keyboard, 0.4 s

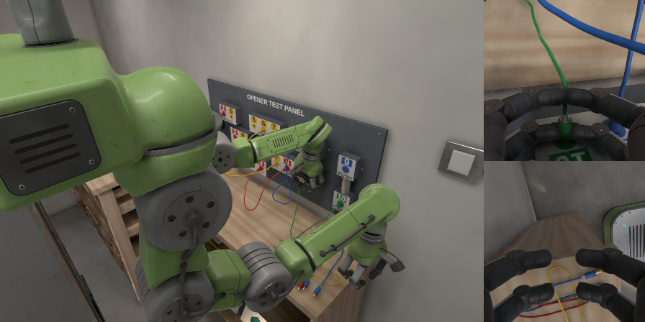R 276 675 504, 0 100 0, -85 0 -52, 20, tips 18 -18 130, 18 18 130, -18 19 131, -18 -18 131. L 191 627 860, -3 96 26, -63 -22 75, 0, tips 19 7 131, 18 -6 131, -18 -10 130, -18 12 130. Base. Camera 805, -3 51 86, 100 6 0

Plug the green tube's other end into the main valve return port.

R> d3 f7 s2 q10 z4 thumb 0 -2 0 index 0 2 0 middle 0 2 0 ring 0 -3 0 L> a7 f6 s7 thumb 0 27 19 index 0 -36 30 middle 0 -31 26 ring 0 30 26
